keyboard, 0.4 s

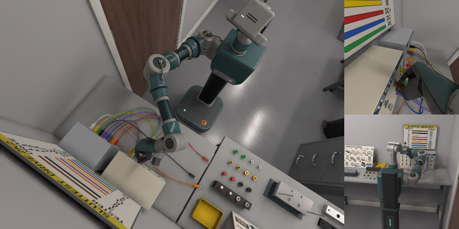R -87 826 43, -25 83 -51, -84 8 54, 0, tips 15 37 123, 16 57 125, 7 45 63, -10 44 56, -22 42 51. Base. Camera 1003, 6 95 29, 100 -6 0

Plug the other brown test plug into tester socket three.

> d4 f1 w6 B 0 0 0.1
